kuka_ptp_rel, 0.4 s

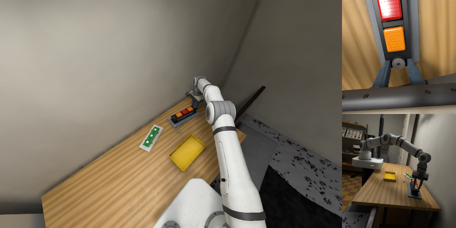R joints -46 69 41 0 70 60, 583 531 965, 0 -1 -100, 25 97 -1, 32. Torso joints 606. Base. Head 45 50. Camera -22 204 1633, 46 45 -77, 71 -71 0

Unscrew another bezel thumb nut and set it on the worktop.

PTP_REL {A1 0.06, A2 0.05, A3 0.03, A4 0.20, A5 -0.10, A6 47.41}
